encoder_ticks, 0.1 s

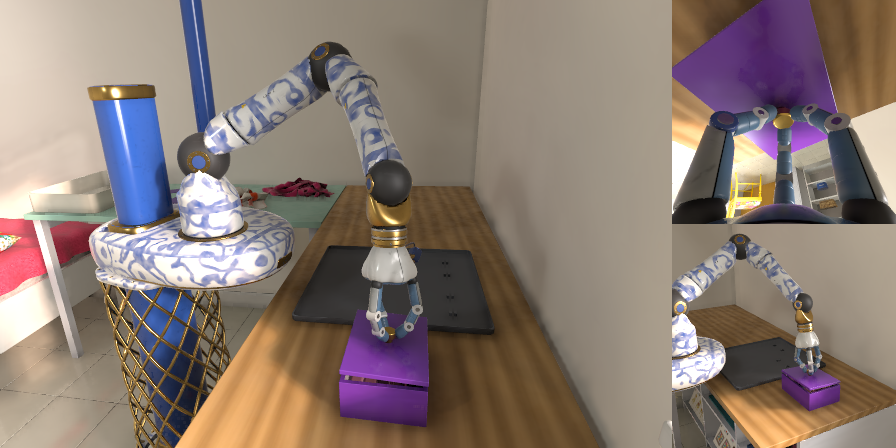R joints -31 54 -53 106 51 40 -4, 530 -106 105, 7 -18 -98, 73 -66 17, 19, tips 0 -18 145, 14 9 146, -16 10 146. Torso joints 582. Base. Camera 727 -693 509, -42 85 -32, 90 44 -4
1698,2665,1449,3253,2632,2508,2001,19,0,-18,145,14,9,146,-16,10,146,582,0,0,2048

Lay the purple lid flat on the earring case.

1727,2649,1476,3265,2658,2490,1964,4,0,-7,140,-2,2,138,2,2,136,582,0,0,2048
